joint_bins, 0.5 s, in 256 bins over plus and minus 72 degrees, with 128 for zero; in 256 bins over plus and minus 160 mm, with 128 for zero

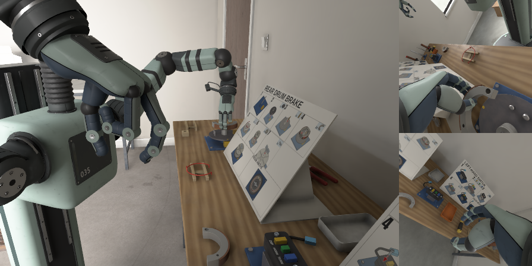R joints 170 42 52 85 83 -36 -63, 440 -298 309, -1 -1 -100, 98 17 -1, 39, tips 12 14 104, 20 65 105, 5 65 105, -8 34 55. L joints 170 58 12 85 79 -60 -160, 373 439 101, 1 12 -99, -17 98 12, 13, tips 13 -25 104, 20 -51 105, 5 -51 105, -8 -36 47. Torso joints 540. Base. Camera 603 -529 421, -30 89 -33, 95 32 0

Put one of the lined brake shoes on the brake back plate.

128 128 128 128 128 128 128 122 128 128 128 128 128 128 128 128 128 128 128 128 128 123 112 126 116 121 123 1 128 128 128 128 128 128 128 128 128 128 128 128 128 128 128 128
